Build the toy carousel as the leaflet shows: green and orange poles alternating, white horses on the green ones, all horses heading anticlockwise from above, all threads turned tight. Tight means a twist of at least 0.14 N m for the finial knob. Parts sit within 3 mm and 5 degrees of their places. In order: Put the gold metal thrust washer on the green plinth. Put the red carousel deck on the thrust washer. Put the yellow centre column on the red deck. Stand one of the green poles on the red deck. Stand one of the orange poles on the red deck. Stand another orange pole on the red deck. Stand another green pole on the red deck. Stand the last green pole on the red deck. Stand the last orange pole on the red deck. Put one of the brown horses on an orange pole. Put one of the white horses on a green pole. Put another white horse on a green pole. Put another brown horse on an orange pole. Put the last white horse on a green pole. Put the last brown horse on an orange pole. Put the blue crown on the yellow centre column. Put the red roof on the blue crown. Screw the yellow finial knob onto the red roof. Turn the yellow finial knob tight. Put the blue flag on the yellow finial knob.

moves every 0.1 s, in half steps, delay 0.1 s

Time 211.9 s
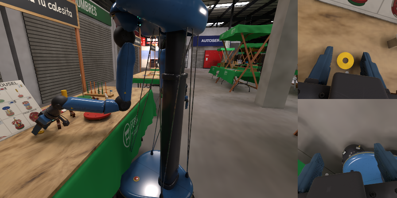C517 R589624598500600500570500428094e536562539 L347596420432573507510500599052e462562443

hold
L502500501500498500472
hold
hold
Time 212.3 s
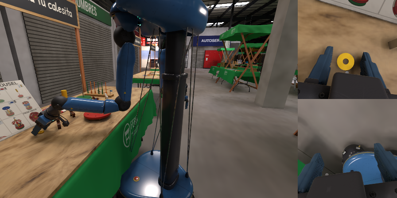C517 R589624598500600500570500428094e536562539 L347597420432573506509500600052e462562443

hold
hold
hold
hold
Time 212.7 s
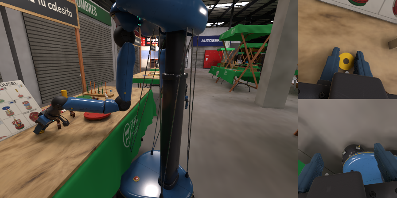C517 R589624598500600500570500428094e536562539 L347596420432573506509500600029e462562443

hold
L500498500
L500492500
L500486500
hold
L498496499
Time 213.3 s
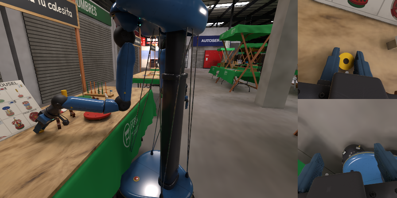C517 R589624598500600500570500428094e536562539 L347595420432573506509500600029e462562443

hold
L500498500
L501496503
L500488516
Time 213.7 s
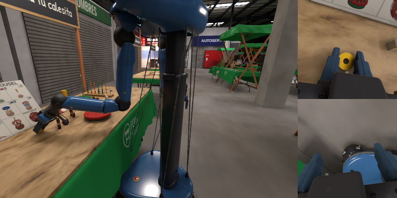C517 R589624598500600500570500428094e536562539 L347594421432573506509500600029e462562443

L500476535
L500460558500504500500
L498446576500508500500
L498440588500510500500
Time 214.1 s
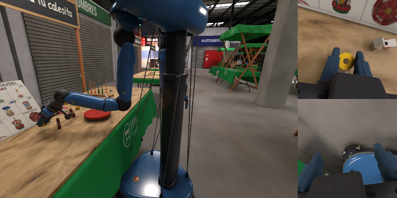C517 R589624598500600500570500428094e536562539 L347588430432573507511500599029e463562444

L498436592500512500500
L498436592500514500500
L498438592501514498500
L497438594500514500500
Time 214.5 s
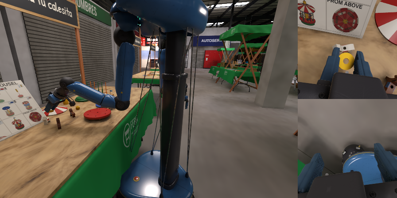C517 R589624598500600500570500428094e536562539 L346572453433573514521501598029e458562446

L497438594500516500500
L499438595501518498500
L499438595501518498500
L498440597500518500500
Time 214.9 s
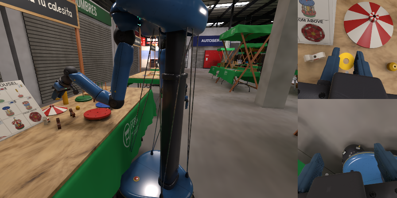C517 R589624598500600500570500428094e536562539 L346559474436574522533501594029e449560449

L497442598500518500500
L497446598500520500500
L497448598500520500500
L496454603500522500500
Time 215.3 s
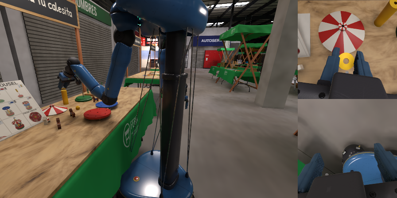C517 R589624598500600500570500428094e536562539 L345546496440574530546501589029e437556457

L494460606501522498500
L494466606503520499500
L492470607502520501500
L491474609502520501500
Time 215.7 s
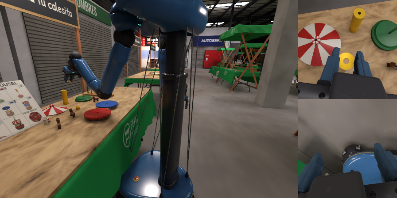C517 R589624598500600500570500428094e536562539 L343539520446574540560501580029e427549468

L489476610502518501500
L488478609502516501500
L488478609500516500500
L488480609500514500500
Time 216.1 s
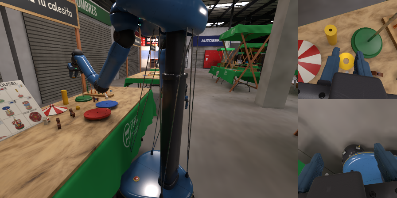C517 R589624598500600500570500428094e536562539 L340534544451574546569501572029e420540480

L486482608502512501500
L486484608502512501500
L486488604502512501500
L488492593502508501500
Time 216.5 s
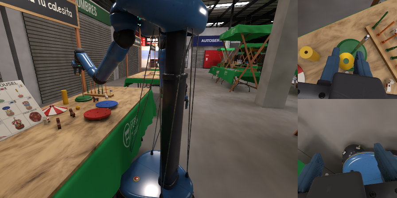C517 R589624598500600500570500428094e536562539 L337531566455574550575500566029e416531490

L490498578502506501500
L491506553
L494512529
L497510510
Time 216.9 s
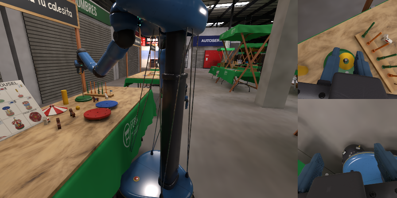C517 R589624598500600500570500428094e536562539 L335532582457574552578500563029e413520499

L499502502
hold
hold
L498504496
L496510495
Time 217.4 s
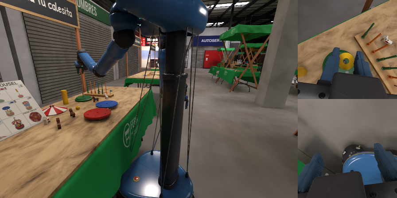C517 R589624598500600500570500428094e536562539 L335532582457573553578500563029e413520499

L498516496
L498518499502500501500
L500520500
L501528498
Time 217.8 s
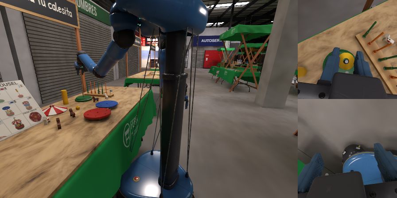C517 R589624598500600500570500428094e536562539 L334536581457573553578500563029e413521498

L501550498
L498576499
L497574501
L500574500
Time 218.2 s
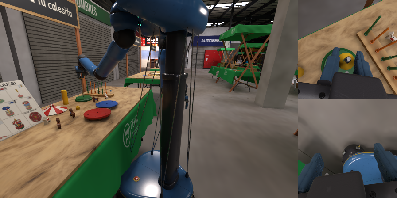C517 R589624598500600500570500428094e536562539 L334547581457573553578500563029e416526496

L500572500
L501572498
L498572499
L498574499
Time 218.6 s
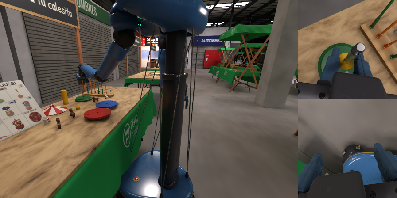C517 R589624598500600500570500428094e536562539 L335561581457573553578500563029e417528495

L498574499
L498572499
L498568499
L498562499
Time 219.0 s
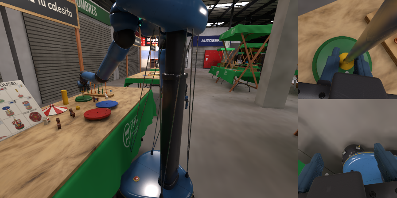C517 R589624598500600500570500428094e536562539 L334580581457573553578500563029e417528495

L500546500
L500528500
L498514499
hold
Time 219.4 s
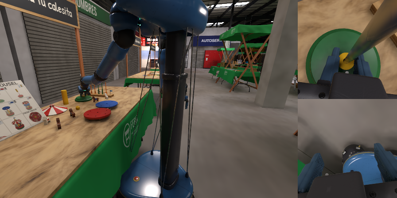C517 R589624598500600500570500428094e536562539 L334589581457573553578500563029e416526496

hold
hold
L500500500500500500515
hold
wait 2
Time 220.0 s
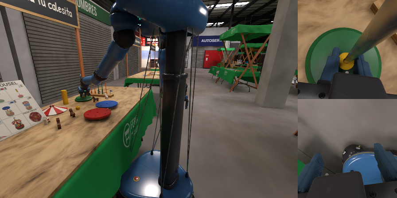C517 R589624598500600500570500428094e536562539 L334589581457573553578500563041e415525496

hold
L500498500
L503496495
L512490484
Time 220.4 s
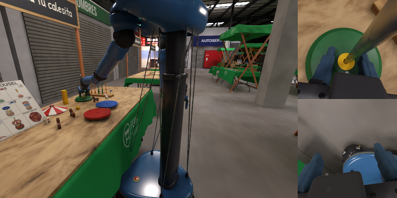C517 R589624598500600500570500428094e536562539 L334589581457573553578500563044e416526496

L520486475
L522484471
L518486478
L508494491
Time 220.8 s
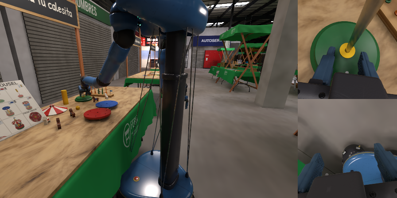C517 R589624598500600500570500428094e536562539 L339586576457573553578500563044e421535490

hold
hold
hold
R500496500 L500496500
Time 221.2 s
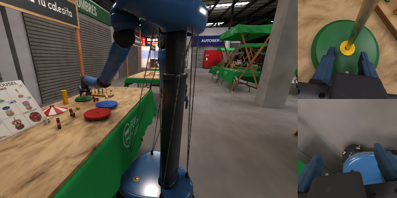C517 R589624598500600500570500428094e536562539 L339586575457573553578500563044e422537489

R500490500e502490501 L501490498e500490500
R500480500e502478501 L500480500e500478500
R500470500e502468501 L500470500e499468502
R501462498e500462500 L500462500e500462500
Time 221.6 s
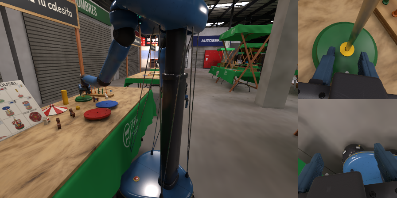C517 R589620598500600500570500428094e536558539 L339581575457573553578500563044e422532489

R501454498e500458500 L501454498e502460501
R500446500e500458500 L501446498e502458501
R500450500e502458501 L500450500e500458500
R500460500e502460501 L500458500e499458502
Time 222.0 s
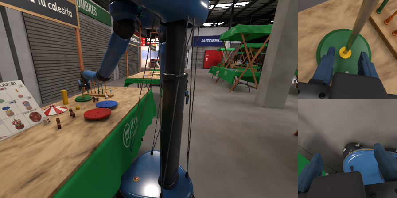C517 R589610598500600500570500428094e536551539 L339571575457573553578500563044e422526489

R500462500e502460501 L500462500e500460500
R500458500e500460500 L500460500e500460500
R500458500e500460500 L500458500e500460500
R498460499e500460500 L500458500e500460500
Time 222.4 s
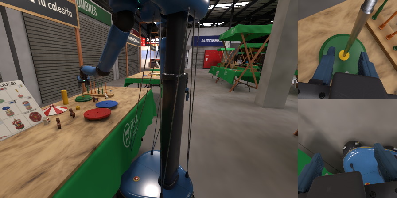C517 R589601599500600500570500428094e536542539 L339563575457573553578500563044e422516489

R498460499e500460500 L501458498e500460500
R500462500e502458501 L500460500e500458500
R501460498e502458501 L500462500e499458502
R501458498e502460501 L500460500e500458500
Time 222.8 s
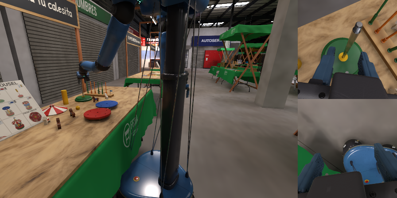C517 R589591598500600500570500428094e536530539 L339553575457573553578500563044e422505489

R500458500e502460501 L500458500e500460500
R500460500e502460501 L501458498e500460500
R500458500e502458501 L501458498e500458500
R500458500e502458501 L500458500e499456502
